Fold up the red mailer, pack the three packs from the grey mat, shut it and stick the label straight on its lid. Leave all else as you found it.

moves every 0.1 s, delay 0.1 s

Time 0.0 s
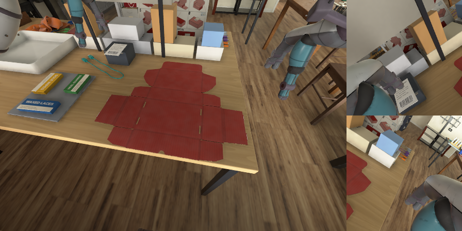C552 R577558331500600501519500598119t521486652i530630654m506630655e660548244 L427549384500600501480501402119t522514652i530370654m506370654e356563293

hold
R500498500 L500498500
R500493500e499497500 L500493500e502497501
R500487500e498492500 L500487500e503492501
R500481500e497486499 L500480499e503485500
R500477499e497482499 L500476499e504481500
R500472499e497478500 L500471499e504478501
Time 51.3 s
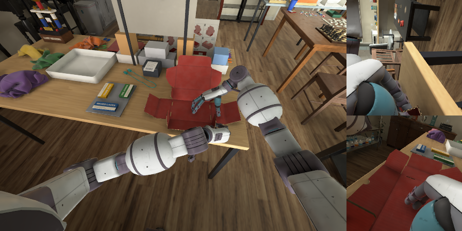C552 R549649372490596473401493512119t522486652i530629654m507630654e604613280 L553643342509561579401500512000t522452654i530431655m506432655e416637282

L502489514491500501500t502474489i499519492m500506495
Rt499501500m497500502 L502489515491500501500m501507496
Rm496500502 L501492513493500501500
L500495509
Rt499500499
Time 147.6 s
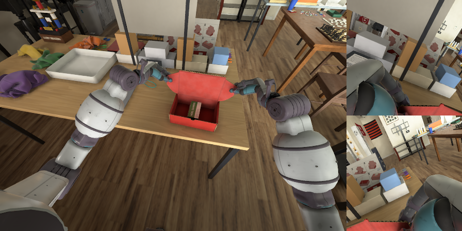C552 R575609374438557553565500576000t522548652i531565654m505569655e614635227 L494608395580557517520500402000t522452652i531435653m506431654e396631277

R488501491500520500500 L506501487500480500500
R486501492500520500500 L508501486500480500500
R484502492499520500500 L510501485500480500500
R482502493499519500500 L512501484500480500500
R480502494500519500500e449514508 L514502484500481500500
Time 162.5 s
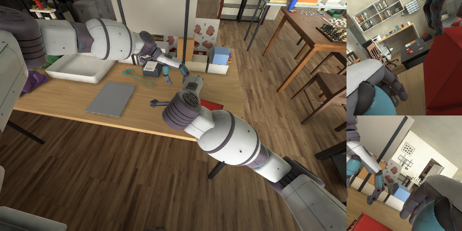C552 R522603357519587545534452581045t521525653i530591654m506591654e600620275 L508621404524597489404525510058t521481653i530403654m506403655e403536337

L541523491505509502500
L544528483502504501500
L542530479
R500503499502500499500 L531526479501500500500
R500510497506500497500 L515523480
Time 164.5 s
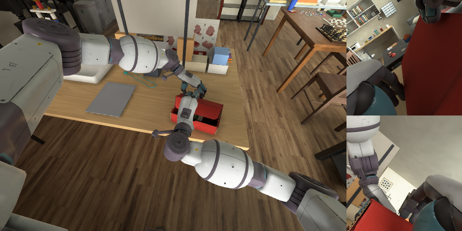C552 R522616356531560574523420556045t521526653i530591654m506591654e608623264 L531639393520598494406520527060t521482653i530402654m506402655e419544342

R499520496497499502500e501503494 Lt503500500
R501517500491500504500t500501500i500499500
R502512505485500506500t500505500i500497500m500498500
R503508507482500507500
R503505506481500508500e496498507
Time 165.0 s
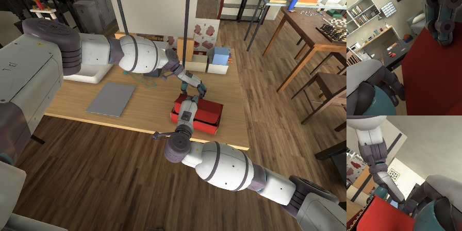C552 R522624356526571565527430566045t521525653i530591655m506591654e608625261 L531639393520598494406521527059t521482653i530402654m506402655e419544342

R502505503480500508500e495498508
R500504499480500508500t501504500m500499500e493500508
R498508495480500508500t501503500i500499500e491503504
R497511494481500508500t501502500i500501500m500499500e490504503
R497514493481500507500m500499500e490504501
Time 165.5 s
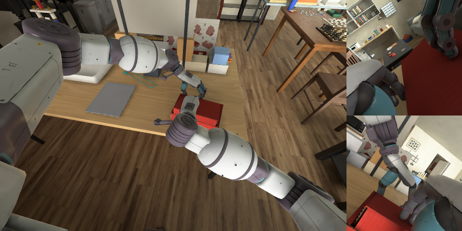C552 R522628354515591538534459585043t522527653i530589655m506592655e605625264 L531639393520598494406521527060t523482653i530402654m506402655e419544342

R497515493482500507500t500498500e490505500 Lt499500500
R498510495488500505500e493504500
Re497502500 Lt498500500
Rm500498500
R500501500
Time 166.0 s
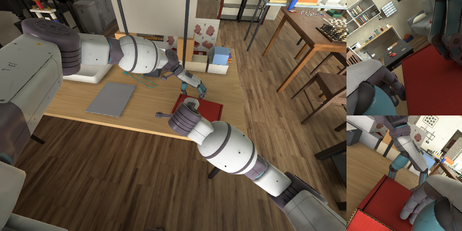C552 R520633351508598519536479591045t522526653i530590655m506592655e601627264 L531639393520598494406521526060t522482653i530402654m506402655e419544342

hold
R501493500m500497499 L499491503
R504477501500497500500 L498470509
R509466502500492500500t500502500i500498500m500497500e515485509 L494450513
R516471502500486500500t500504499m500500501e530480500 L487442512500499499500
R521483503500482500500t500501500i500499500e541480489 L478448509500495499500t500499500i500501500
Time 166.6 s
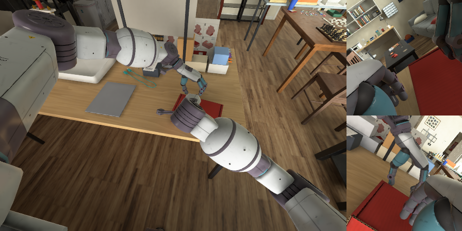C552 R522626351507598520532479593043t522526653i530590655m506589654e604624266 L530629396520598495406521526060t521483653i530402654m506402655e418538342

R523490504501480501500t500502500i500497500m500498500e545480481 L470458513501489498500
R523491504501480501500t500503500e546478479 L466470516502484497500i500500501m500501500
R523493504501480501500t499500500i500499500 L466483518502482496500t500496500i500502500m500502500
R523493505501480501500t500502500i500498500m500496500 L469489517502481495500t500499500i500501500
R524494504501479501500t500504500i500496500m500496500 L471494517502481496500t500499500i500502500
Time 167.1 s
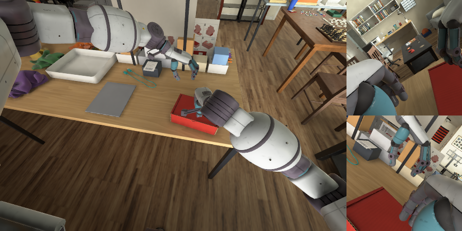C552 R532619353501598522500478598037t522530653i530586654m506587655e624614259 L516610403524597502403524508058t521481653i530403655m506403655e401527336

R524493504500479501500i500495500m500495500 L471495517502480496500t500495500i500504500m500502500
R524493504500480501500t500504500i500495500 L471495517503481496500t500498500i500502500
R523493505501480501500t500503500i500495500m500496500 L471495516503481496500t500496500i500503500m500502500
R523494505501480501500t500503500m500497500 L471496516503481496500t499500500i500501500
R524493505501480501500t500504500i500496500m500496500 L472495517503481496500t500501500
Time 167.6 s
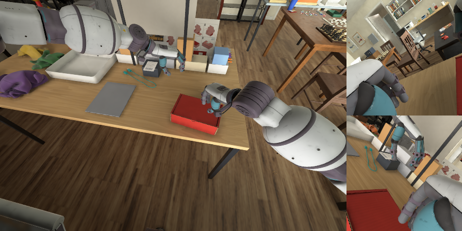C552 R543616355493597521466478591025t522534653i530580655m506580655e642600250 L502607412528595514408531477050t522477653i530407655m506406655e386523328

R524493505500480501500t500504500 L472496517503481496500t500499500m500501500
R524493505500479501500t500504500i500496500m500496500 L472495516503481496500t500499500i500501500
R524494505500479501500t500504500 L472495516503480496500t500496500i500503500m500502500
R524494506500480501500t500504499i500497499m500498499 L472495517503480497500t500499500i500502500
R524494506500480500500t499500500i500499500m500499500 L472496517503481497500t500499500i500502500
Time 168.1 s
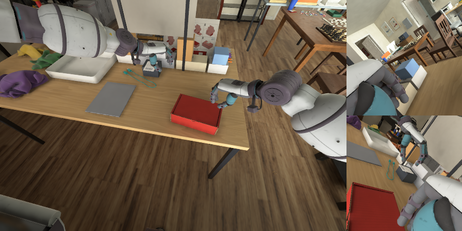C552 R554612357486597519437477574014t522540653i530574655m506575655e653585244 L487604421528592527423539450047t521476653i530409655m506408655e378516322

R523494506500480500500t499502500i500497500m500496500 L472496517503481497500t500495499i500504499m500502499
R523493506500480500500t500503500 L472496516503481497500t500498500i500501500m500502500
R522493506500480501500t500504500i500495500m500495500 L473495517503481497500t500497500i500502500e500489497
R523493505500480500500t500504500i500496500m500495500 L473495517503481497500t500501500i500499500e496499497
R519495504500483500500i500495500m500495500 L473498517503480496500t500501500e493507497
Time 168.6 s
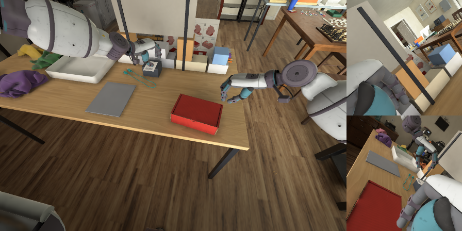C552 R565609359480597514416476548005t522544653i530570655m506570654e654580246 L473601429523589540446546430041t521472653i530412655m506410654e378507320

R510497503500490500500t500503500i500496500m500496500 L474496517503480496500t500497500i500502500m500502500e490512496
Rt500503500i500497500e498503504 L474501516504481496500t500500501i500500501m500501500e488524496
Rt500504500 L475503516506482496500t500497500i500503500m500504500e486531496
Rt500504500 L478510512509485496500t500496499i500503499m500502499e487540497
Rt500504499i500496499m500498499 L486521507514490496500t500499500i500502500m500501500e489550498
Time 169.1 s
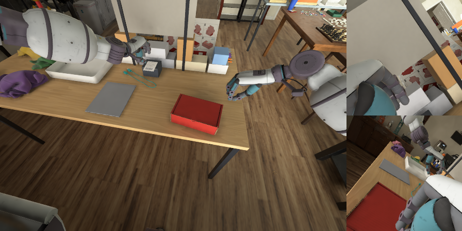C552 R569607360478597511409475534000t521549653i530565655m506565655e653581249 L459601438515585551475553419038t522471653i530413655m506412655e372516318

Rt501511496i499491497m500496498 L493525502515495496500t500497500i500504500m500503500
Rt501506498i499494498m500498499 L498519499t500497500m500504500
Rt500501499i500497499m500501500 Lt500499500i500501500m500501500
Lt500493498i500505499m500502499
Ri500498499 Lt500501500i500501500m500501500
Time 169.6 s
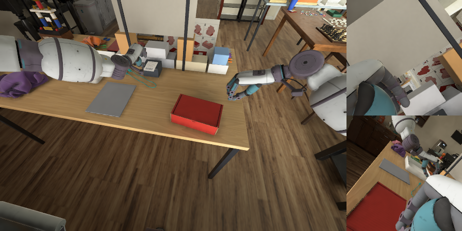C552 R570607360478597511409476534000t521550653i530564655m506563654e653581249 L455608440513575565486567427029t522467653i530418654m506417654e369532317

Lt500501500m500500501
L500501501t500495499i500503499m500501500
Lt501487497i500508498m500504499
Ri500497499 L500501501t500501501i500499501m500502500
Lt500502501i500498501m500501500
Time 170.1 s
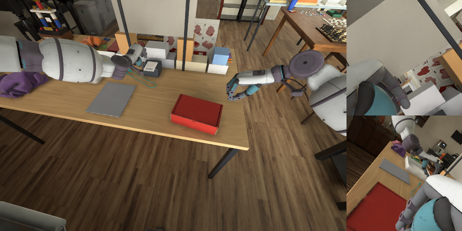C552 R569608360478597511409476534000t521549652i530564655m506564654e653581249 L455608441513575565485567427018t522460651i530424653m506419654e369532317

Lt499507502i500495501m500499501
hold
hold
L501515502507500499500
L502530503513500497500e508537506
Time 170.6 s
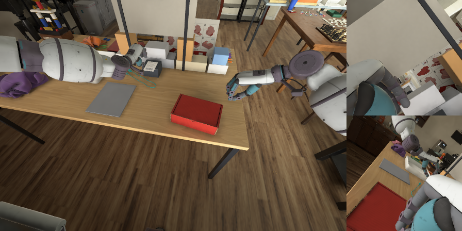C552 R569608360478597511409476534000t521549652i530564655m506564654e653581249 L455608441513574566485567427025t521465653i530419654m506419655e369532317

L503544503516500497500e513547509
L504539506517500496500e519544511
L505538507516501497500e522543511
L505533508515501497500t500499500i500501500m500501500e525538511
L504527510510501498500
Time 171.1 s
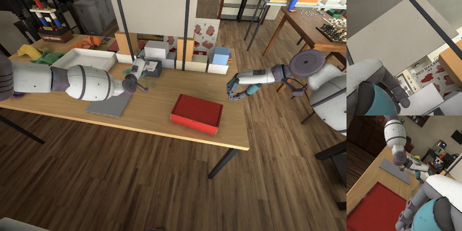C552 R569607360478597511409476534000t521549652i530564655m506564654e653581249 L457625444517554582489584447026t521465653i530419654m506419655e376551321

L505519513506500498500t500498500m500502500
L504512517t500498500
L504512515t500494499i500503499m500502499
L502506510501500500500t500500501i500501500m500500499
Lt500501500
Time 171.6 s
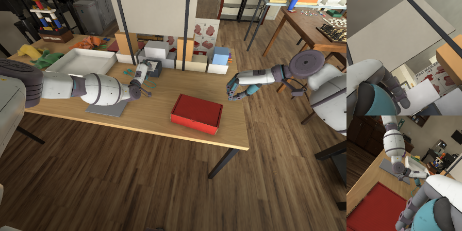C552 R569607360478597511409476534000t521549652i530564655m506564654e653581249 L459634451518548586491588453019t521461653i530422654m506421654e386562325

Lm500499501
Lt500498500m500501501
L500500500t500495500i500504500m500504500
Lm500506500
Lt500495500i500504500m500505500
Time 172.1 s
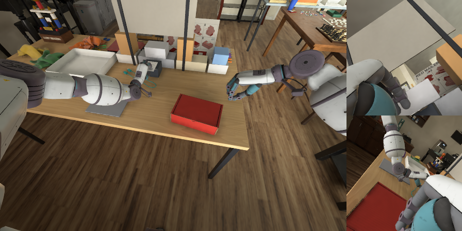C552 R569607360478597511409476534000t521549652i530564655m506564654e653581249 L459634452518547586491588454016t521459653i530423654m506423654e387563326

Lt500496500i500504500m500505500
Lt500496500i500504500m500505500
Lt500496500i500505500m500505500
Lt500496500i500505500m500505500
Lt500496500i500505500m500505500
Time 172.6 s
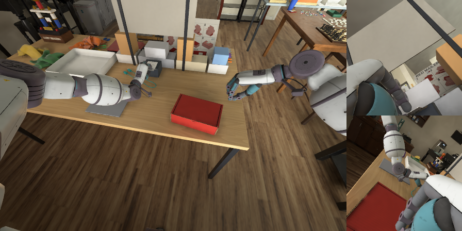C552 R569607360478597511409476534000t521549652i530564655m506564654e653581249 L459634452518547586491588454003t522453653i530430655m506431655e387563326

Lt499500500i500505500m500501500
Lt500497499i500501500m500502499
Lt501492497i500502498m500503498
Lt501489496i500504498m500504498
hold
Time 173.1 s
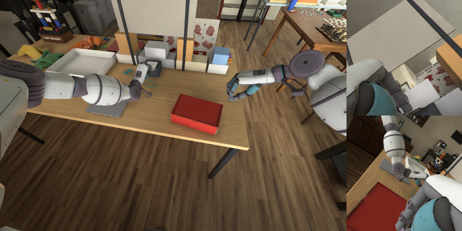C552 R569607360478597511409476534000t521549652i530564655m506564654e653581249 L459634452518547586491588454000t522452653i530432654m505432655e387563326

Li500505498
hold
Lt501492498
hold
hold
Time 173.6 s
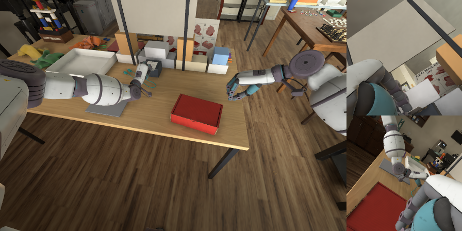C552 R569607360478597511409476534000t521549652i530564655m506564654e653581249 L459634452518547587491588454000t522451653i530433654m505432655e387563326

L500492501m501505498e498493501
L500483502500500500500e495488500
L501473503502500500500e494486500
L501470504503500500500e494487499
L501465505503500499500e493486499
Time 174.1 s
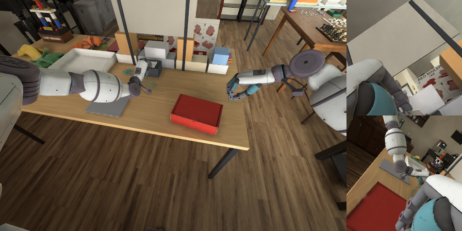C552 R569607360478597511409476534000t521549652i530564655m506564654e653581249 L459626452518545587491589456000t522450653i530433654m506434655e385559326

L502463504503500499500t500497499i499503499m500501499e492484498
L507464495503500499500e489484496
L514468482503501499500e487486494
L520480466502502499500i500503499e486491492
L524490456501503500500e486495491
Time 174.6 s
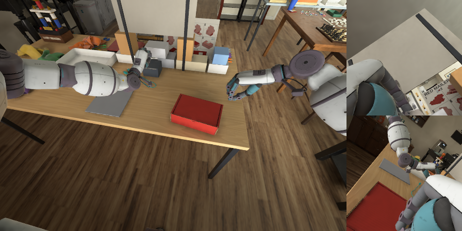C552 R569607360478597511409475534000t521549652i530564655m506564654e653581249 L463609449519541589492591460000t521450653i529433654m506434654e381552324

L528499450501503500500t501495498i500504499m500502499e490500493
L528502449501503500500t501494498e492502494
L529503449501503499500t501493498i500505498e495503496
L529502449500503500500m500503499e496504496
L529503448500503500500e499506498
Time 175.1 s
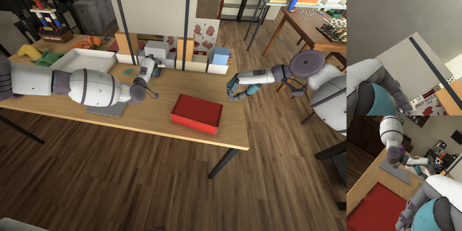C552 R569607360478597511409475534000t521549652i530564655m506564654e653581249 L477608424523540589490592462000t521450653i530433654m506434654e376551321

L528502448501503500500e500507499
L528504448501503500500e503508501
L529503449500503500500e505509502
L529501449500503499500e507510503
R500501501 L529503448500503499500e509512504
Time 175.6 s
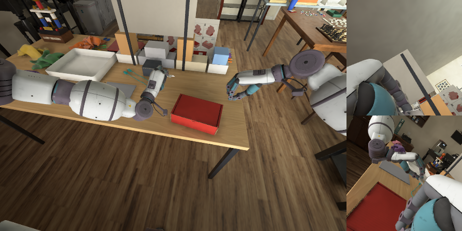C552 R569607360478597511409475534000t521549652i530564655m506564654e653581249 L491609399527539588488592462000t521450653i530433654m506434654e376554320

R499503504500500499500 L529503448501503500500e512514505
R499506508499500498500 L530501450501503500500e515514507
R498509510499500498500 L530504452501503500500e519517509
R498510510499500498500 L533504455e524519511
R498509510 L536506461500502500500e532520513
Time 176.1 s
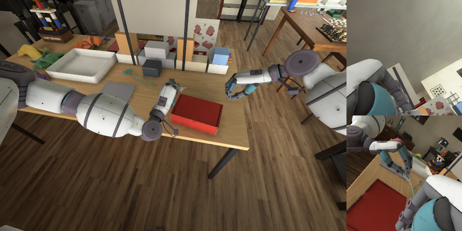C552 R569610363480597510409478534000t521549652i530564655m506564654e651581252 L506610374531538587487592464000t521450653i530433654m506434654e382561323

R498508510500500498500 L540506468e537522514
R498509510499500498500 L542509475500501500500t501496499i500503499m500501499e541524514
R498508510499500498500 L544510480e544524513
R499508511500500498500 L544510483e546522511
R498508509500500498500 L542509484e544520509
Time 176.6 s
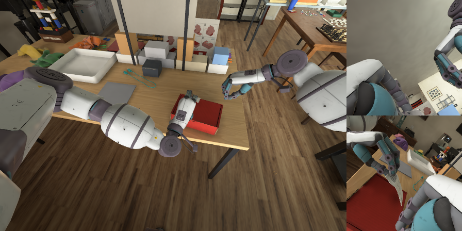C552 R568614368483598509408481534000t521549652i530564655m506564654e648583257 L526614360533538586487592464000t522450653i530433654m505434654e400572330

R498505505 L527506488
hold
R500499500 L500500500
hold
hold
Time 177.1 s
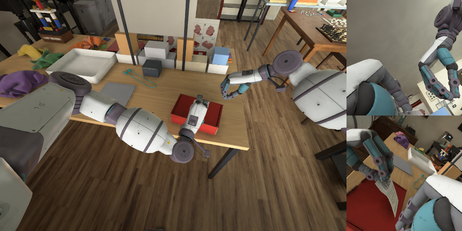C552 R568616370484598509408482534000t521549652i530564655m506564654e647583260 L536616356532538587487592464000t522450653i530433654m505434654e412578333

hold
hold
R501500500 L500499499
L500499499
hold
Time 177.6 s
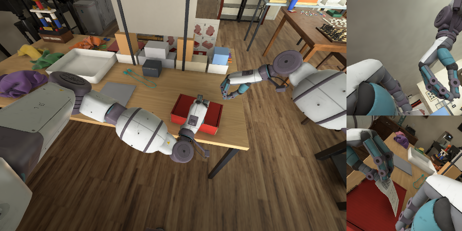C552 R568616370484598509408482534000t521549652i530564655m506564654e647583259 L536615356533538586487592464000t522450653i530433654m505434654e412578333

hold
L498509501499504501500
L496518501497507501500e487495498
L494522501495506502500e488496498
L496519498494503503500t501494498i499504498m501502499e493499498
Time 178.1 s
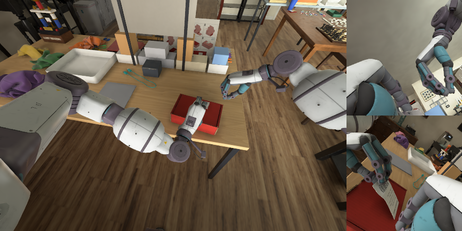C552 R568616370484598509408482534000t521549652i530564655m506564654e647583259 L535620356537541583484591463000t522450653i530433654m505434654e410577332

L498517496493501504500t501496499i500503499e496501498
L499516495493501503500e497501498
L499511496495500502500i500504499
hold
hold
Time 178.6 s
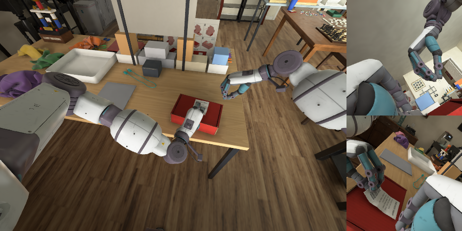C552 R568616370484598509408482534000t521549652i530564655m506564654e647583259 L534628354536550578479586455000t522450653i530433654m506434654e408577331

hold
hold
L501500498500501500500
L502500497500502500500
L503500496500502500500
L503500496500502500500
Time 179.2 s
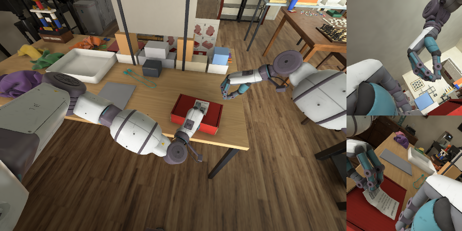C552 R568616370484598509408482534000t521549652i530564655m506564654e647583259 L534628354537550578478586455000t522450653i530433654m506434654e408577331

hold
hold
hold
L500500500
R497501500500500499500
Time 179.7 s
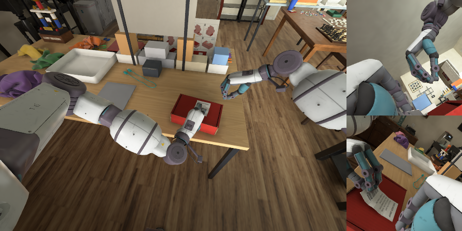C552 R568616370484598509408482534000t521549652i530564655m506564654e647583259 L535628353538550577477586455000t522450653i530433654m506434654e408577331

R482506501499500497500
R464511503498500495500e488502519
R453515504498500494500e483504525
R453515504498500494500e481505525 Lt501495498m500501500
R459518503499500496500e481508521
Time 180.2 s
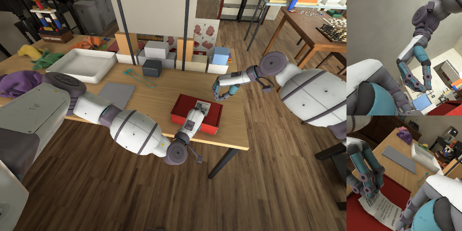C552 R557620371490599507407488535000t521549652i530564655m506564654e642584266 L535628352538550577477586455000t522450653i530433654m506434654e408577331

R468520503499500497500
R481521503m500499500 L501500500
R490519502 L501501501
R496516501
R499513500
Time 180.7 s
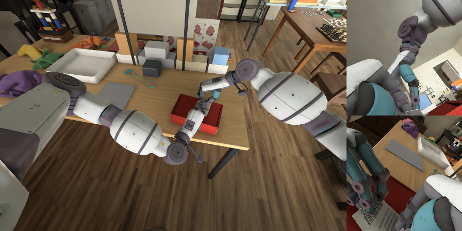C552 R543629372495600504407494535000t521549652i530564655m506563654e635588273 L535628353538550577477586455000t522450653i530433654m506434655e408577331

R500511500t501506499i500496499m500499500
Rt502513496i499491496m500497498 L500501501
Rt503519493i499486494m501494497
Rt503519493 Lm500502499
Rt503518493i500488495
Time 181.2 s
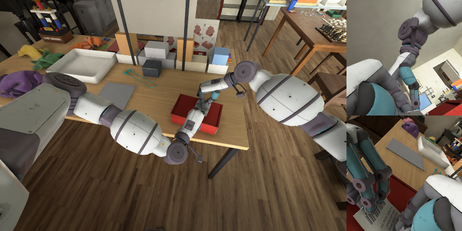C552 R543630373495600505407494535000t520551652i530563654m506561653e635589273 L535628353538550577477586455000t522450653i530433654m506433655e408578332

Rt503517493m500497498
Ri499489495
Rt502516493 L499500502
hold
hold
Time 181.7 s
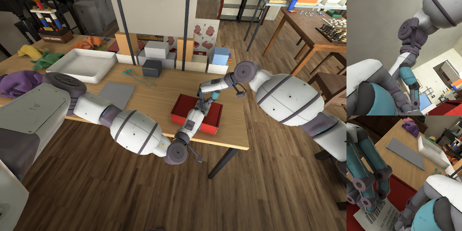C552 R543631373495600505407494535000t521552651i531563654m506561653e634589273 L535628353538550577477586455000t522450653i530433654m506433655e408578332

Lt501493498i500504499m500503499
Rt503517494i498488495
hold
L500500502t500497499i500502499m500501499
R500510501 L500499503t500500499i499500500m500499500
